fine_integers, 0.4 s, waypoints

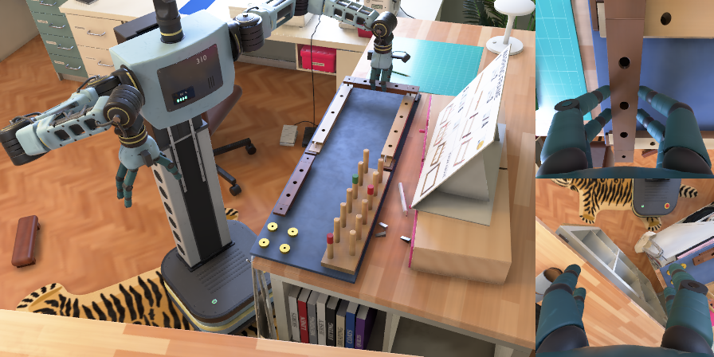R 401 -300 1218, 0 0 -100, 0 100 0, 112, tips 19 -66 131, 19 66 131, -19 66 131, -19 -66 131. L 266 631 984, 1 0 -100, 48 -87 0, 30, tips 19 22 130, 19 -24 131, -19 -24 131, -19 23 130. Base. Camera 1314 -574 2049, -61 40 -69, 62 78 -9
40131,-29978,121776,-8,-31387,29,11170,1857,-6589,13114,1857,6577,13118,-1857,6574,13119,-1857,-6574,13120,26557,63092,98441,-30392,-7859,-92,2989,1860,2242,13010,1857,-2367,13079,-1857,-2364,13094,-1857,2250,13049,0,0,0

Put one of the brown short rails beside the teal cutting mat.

40115,-29983,121779,-6,-31387,1,11170,1857,-6583,13116,1857,6567,13123,-1857,6567,13123,-1857,-6567,13123,26197,63298,98459,-30351,-7851,-89,1493,1860,689,12475,1857,194,12031,-1857,240,12069,-1857,-211,12013,-13,3,0
